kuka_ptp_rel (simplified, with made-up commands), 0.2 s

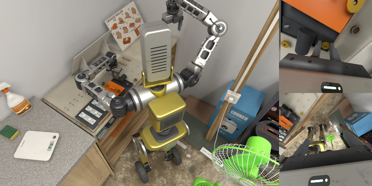R joints 164 43 -122 89 -39 115 -137, 316 -250 438, 0 0 -100, 0 -100 0, 110. L joints 91 28 -97 87 -89 84 -167, 488 111 56, 0 0 -100, 71 70 0, 27. Torso joints 378. Base. Camera -504 320 1088, 58 -23 -78, -43 -90 -6

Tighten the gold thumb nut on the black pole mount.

L: PTP_REL {A1 -0.02, A2 0.01, A3 0.02, A4 0.01, A5 -0.03, A6 0.01, A7 6.19}
L: GRIP(0.3)
